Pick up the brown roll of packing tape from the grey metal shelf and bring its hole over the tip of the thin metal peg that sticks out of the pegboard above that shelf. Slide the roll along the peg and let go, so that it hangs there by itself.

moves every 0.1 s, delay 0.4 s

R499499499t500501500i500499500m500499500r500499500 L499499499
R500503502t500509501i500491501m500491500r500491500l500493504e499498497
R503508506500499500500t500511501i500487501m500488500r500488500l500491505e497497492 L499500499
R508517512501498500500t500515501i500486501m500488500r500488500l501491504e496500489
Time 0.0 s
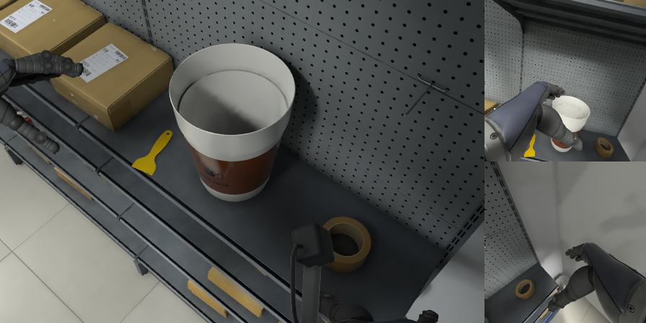C554 R535627294512581558598501478096t515488623i521606624m504606625r487607622l472604602e532629213 L437625365586552502481536409096t515512623i521394624m504394625r487393622l472396602e353674365

R514527519501497500500t500513500i500488500m500488500r500488500l501490504e500510495
R517533524502496499500t500513500i500489500m500488500r500488500l500492503e504521504
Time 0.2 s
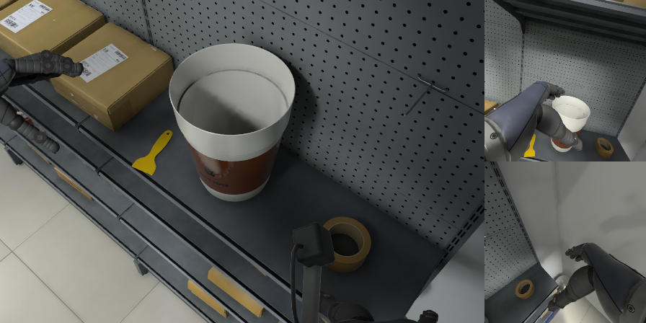C554 R535627294512581558598502478096t515489623i521604625m504606625r487606622l472604602e532629213 L437625365586552502481536409096t515512623i521394624m504394625r487393622l472396602e353674365

R519536527502495499500t500513500i500489500m500488500r500488500l500487502e505525506
R519537528502494500500t500511500i500490500m500488500r500488500l500487500e504526507
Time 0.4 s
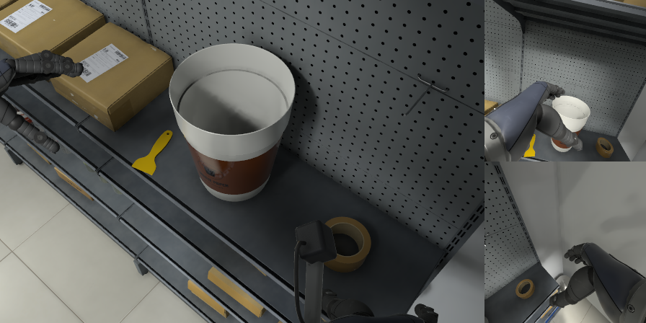C554 R537629296511581558598502479083t515497624i521595625m504597625r487597622l472597606e531628212 L437625365586552502481536409096t515512623i521394624m504394625r487393622l472396602e353674365

R518537528502494500500t500503500i500495500m500495500r500495500e503527508
R517538527502495499500t500502500i500496500m500495500r500495500l500498499e503529509
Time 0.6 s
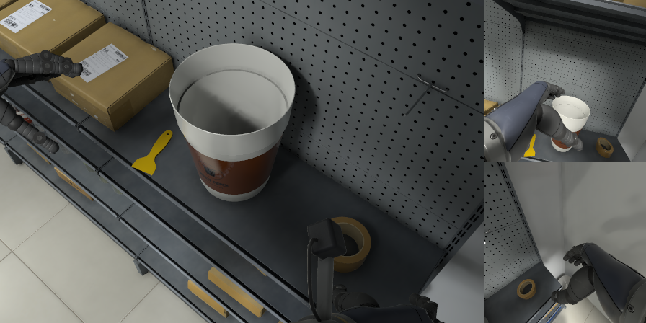C554 R540636301510580559598502482068t515506624i521587626m504590625r488590622l473592608e531630210 L437625365586552502481536409096t515512623i521394624m504394625r487393622l472396602e353674365

R517538527502495499500m500499500r500498500l500500501e502527511
R516538528502495499500t500508499i500495499m500497499l500500501e501527512
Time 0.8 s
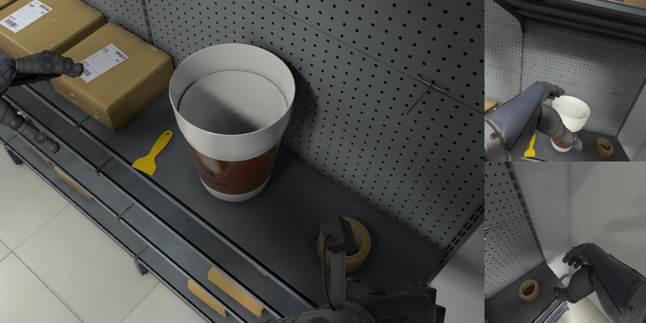C554 R544644307507579560599502486053t515513624i521580626m504582625r488582622l473583610e532635212 L437625365586552502481536409096t515512623i521394624m504394625r487393622l472396602e353674365

R517538527502495499500t500502500i500498500m500499500l500499500e500525513
R516539527502495499500t500508499i500496499m500497499e500522513
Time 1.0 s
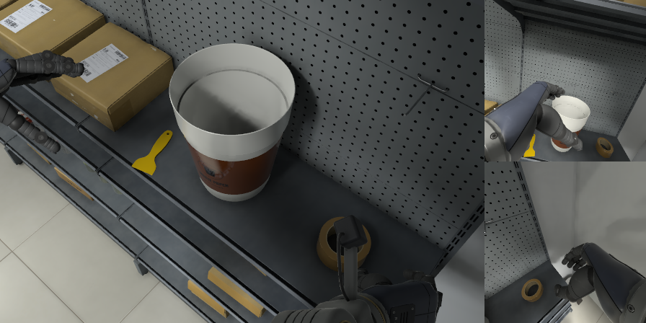C554 R549653314504579562600502491046t515516624i521577626m504578625r488578622l473578609e533641213 L437625365586552502481536409096t515512623i521394624m504394625r487393622l472396602e353674365

R516539527502495499500t500498500i500502500m500500501e499523515
R515538528503495500500e498523516
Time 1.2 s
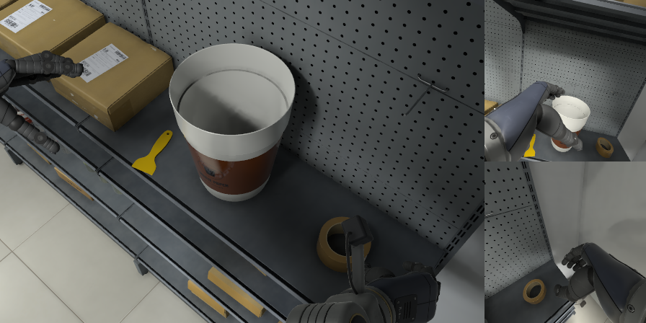C554 R552661320502578563600502495044t515517624i521575626m504577625r488576622l472579609e533647216 L437625365586552502481536409096t515512623i521394624m504394625r487393622l472396602e353674365

R514539528503494500500e498520518
R513540527502495499500e498518519
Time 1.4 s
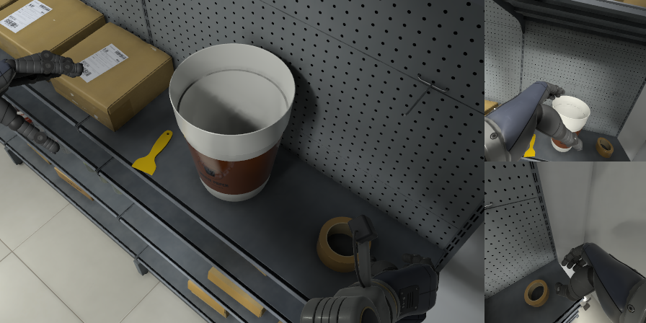C554 R556670327500577564600502499039t515520624i521573625m504575625r488576622l473577609e533652218 L437626365586552502481536409096t515512623i521394624m504394625r487393622l472396602e353674365

R512541526502495499500
R511541526502495499500
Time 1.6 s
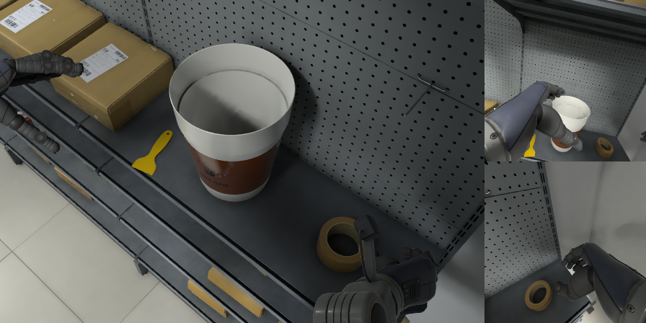C554 R559679333497576565600501503037t515522624i521573625m504575625r488576622l472577609e533657221 L437625365586552502481536409096t515512623i521394624m504394625r487393622l472396602e353674365

R510542526502495499500
R507540524502496499500e496513524
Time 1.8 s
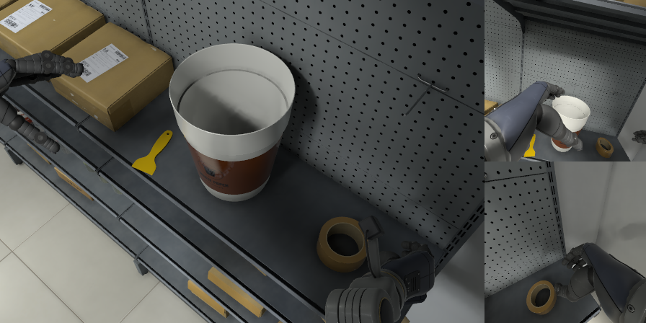C554 R563687339494575566600502507041t515519624i521575625m504576626r488576622l472577609e532661225 L437625365586552502481536409096t515512623i521394624m504394625r487393622l472396602e353674365

R504536520501498500500
R501527515500499500500
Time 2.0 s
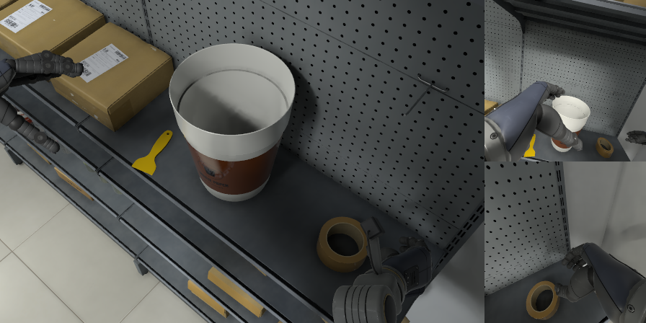C554 R565697346491574567599501512041t515519624i521575625m504576626r488576622l472577609e531665229 L437625365586552502481536409096t515512623i521394624m504394625r487393622l472396602e353674365

R499517509
R499509504
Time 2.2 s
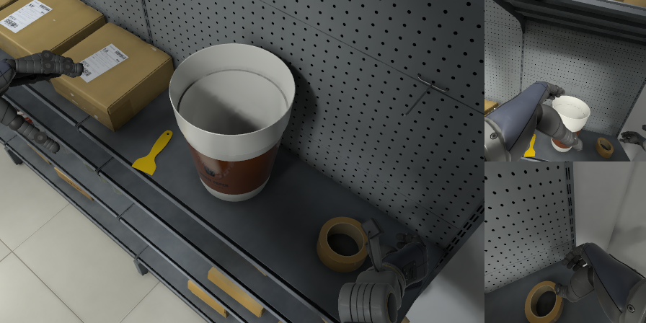C554 R567706351489573567599501516041t515519624i521575625m504576626r488576622l472577609e530670234 L437625365586552502481536409096t515512623i521394624m504394625r487393622l472396602e353674365

hold
hold
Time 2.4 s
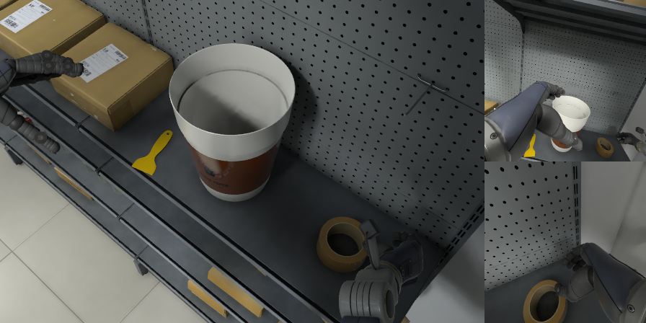C554 R568714356488573567599501517041t515519624i521575625m504576626r488576622l472577609e529672239 L437625365586552502481536409096t515512623i521394624m504394625r487393622l472396602e353674365

hold
hold
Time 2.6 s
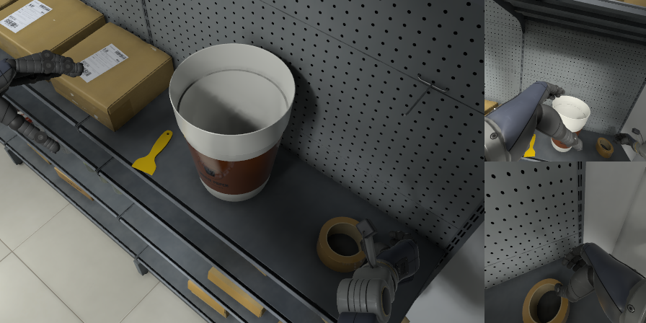C554 R568717358488573567598501517041t515519624i521575625m504576626r488576622l472577609e528673242 L437625365586552502481536409096t515512623i521394624m504394625r487393622l472396602e353674365

hold
R498499499
R498498498
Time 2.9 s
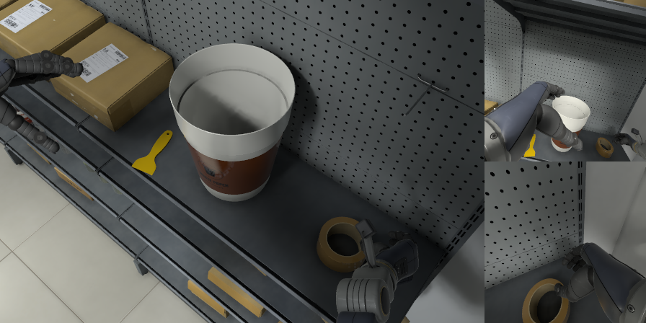C554 R568717358488573567599500517041t515519624i521575625m504576626r488576622l472577609e528674242 L437625365586552502481536409096t515512623i521394624m504394625r487393622l472396602e353674365

hold
hold
R499501500m500498499r500499500l500499500
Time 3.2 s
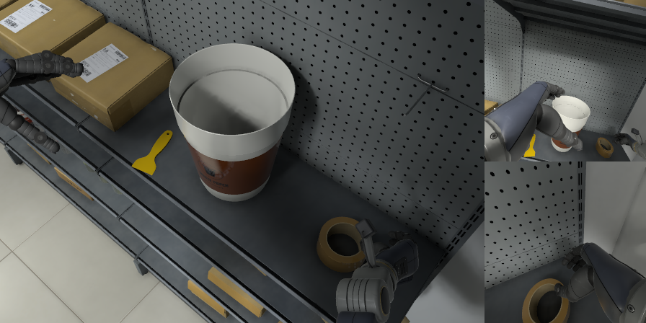C554 R568717358488573567599500517041t515519624i521575625m504576626r488576622l472577609e528674242 L437625365586552502481536409096t515512623i521394624m504394625r487393622l472396602e353674365

R498509504t500504500i500496500m500494499r500495500l500495500
R496519509
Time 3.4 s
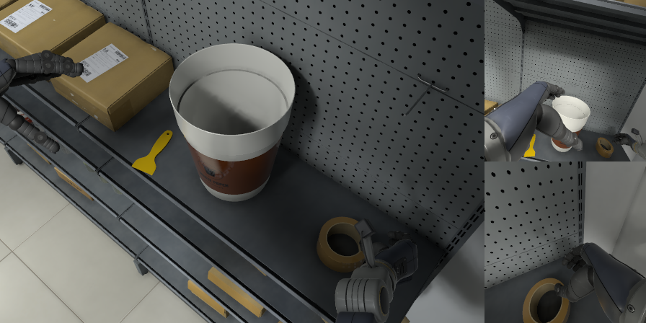C554 R567717358488573567599500517041t515519624i521575625m504576626r488576622l472577609e528674242 L437625365586552502481536409096t515512623i521394624m504394625r487393622l472396602e353674365

R495529514501500500500i500496500m500495500r500495500l500495500e492510520
R496533516t500503500i500496500m500496500r500495500l500495500e490511523
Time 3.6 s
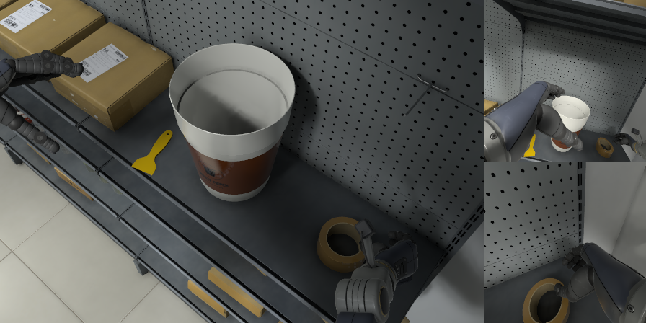C554 R568717358488573567599500517041t515519624i521575625m504576626r488576622l472577609e528674242 L437625365586552502481536409096t515512623i521394624m504394625r487393622l472396602e353674365

R496526512t500503500i500496500m500496500r500495500l500495500e491509520
R497515507t500503500i500496500m500496500r500495500l500495500
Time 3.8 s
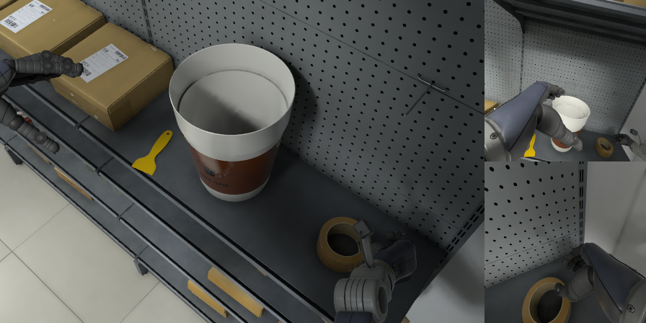C554 R567720359488573567599500517037t515520624i521573625m504572625r488573622l472575609e528675243 L437625365586552502481536409096t515512623i521394624m504394625r487393622l472396602e353674365

R499506502t500503500i500496500m500496500r500495500l500495500
Rt500503500i500496500m500496500r500495500l500495500
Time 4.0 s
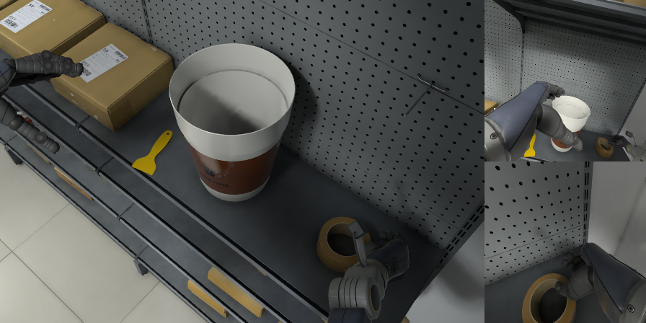C554 R566727363488573568598500517032t515522624i521571625m504569625r488570622l472572609e526677247 L437625365586552502481536409096t515512623i521394624m504394625r487393622l472396602e353674365

Rt500504500i500496500m500496500r500495500l500495500
Rt500504500i500496500m500496500r500494500l500495500
